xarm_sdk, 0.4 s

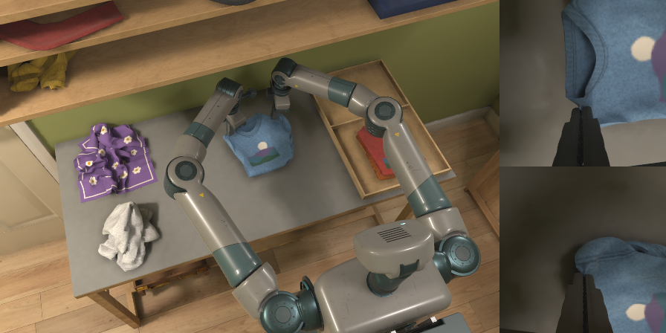R 786 -2 864, 9 6 -99, -98 18 -7, 2. L 769 176 864, 10 1 -100, -94 -33 -10, 2. Base. Camera -106 368 2191, 47 -14 -87, -30 -95 -1
right.set_servo_cartesian([786.2, -2.1, 864.0, -175.8, 4.6, -100.3])
right.set_gripper_position(14)
left.set_servo_cartesian([768.7, 176.2, 864.4, -174.4, -1.2, -71.0])
left.set_gripper_position(16)
base.move(0.0, 0.0, 0.0)

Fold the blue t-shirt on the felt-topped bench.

right.set_servo_cartesian([752.9, -2.6, 913.7, -171.2, 5.1, -98.7])
right.set_gripper_position(0)
left.set_servo_cartesian([739.2, 173.4, 914.2, -170.3, -1.9, -75.9])
left.set_gripper_position(0)
base.move(0.0, -0.2, 0.0)
